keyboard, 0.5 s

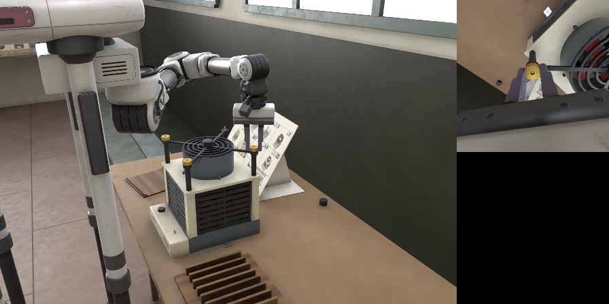R 64 436 1051, 0 100 1, -99 0 11, 23. Base. Camera 725, -1 40 92, 100 2 0

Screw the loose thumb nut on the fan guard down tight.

> e59 x9
